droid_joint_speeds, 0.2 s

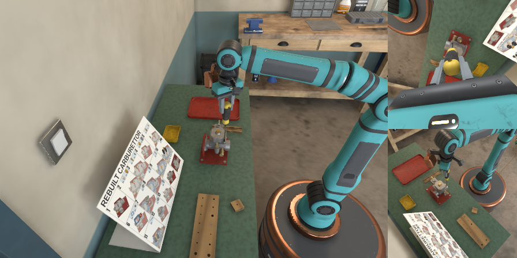R joints -12 -8 90 0 98 51, 555 102 292, 0 0 -100, 63 78 0, 31. Camera 338 846 871, 33 -67 -66, -91 -41 -4

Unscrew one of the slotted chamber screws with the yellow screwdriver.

[0.00, -0.01, 0.01, 0.00, -0.01, 1.21, 0.80]
